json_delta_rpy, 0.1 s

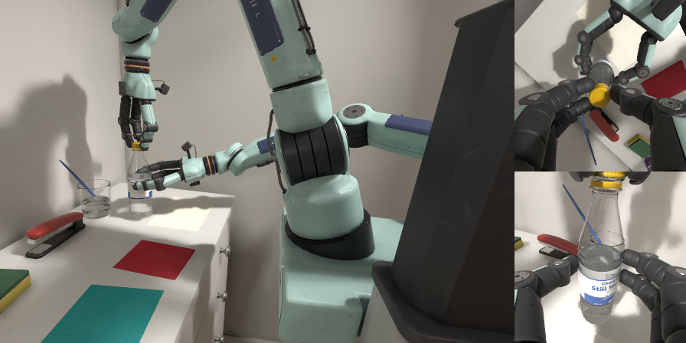R 253 654 959, -33 91 -24, 94 34 0, 52, tips 0 -39 176, 15 36 177, -15 36 178. L 253 660 1073, 0 0 -100, -58 -81 0, 20, tips 0 24 176, 15 -16 177, -15 -22 178. Camera -444 293 1237, 95 5 -29, 8 -99 9

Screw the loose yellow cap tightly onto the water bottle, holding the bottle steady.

{"right": {"grip": 0.24}, "left": {"rotation": {"roll": 0.0, "pitch": 0.0, "yaw": -8.6}, "grip": 0.03, "thumb": {"thumb_x": 0.0, "thumb_y": -8.0, "thumb_z": -3.0}, "index": {"index_x": 0.0, "index_y": 5.0, "index_z": -3.0}, "middle": {"middle_x": 0.0, "middle_y": 6.0, "middle_z": -3.0}}}
